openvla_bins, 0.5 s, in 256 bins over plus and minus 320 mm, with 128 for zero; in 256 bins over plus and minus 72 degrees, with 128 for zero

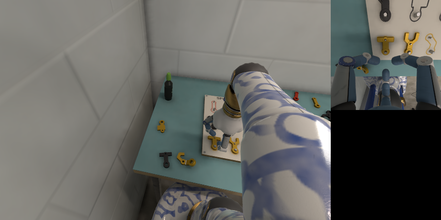R 185 101 519, 0 67 74, 74 50 -45, 29, tips 0 -23 132, 19 11 132, -19 11 132. Base. Camera 1509, 0 -67 -74

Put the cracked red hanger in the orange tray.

128 128 128 128 128 128 53 128 128 128 128 128 128 128 128 128 126 119 128
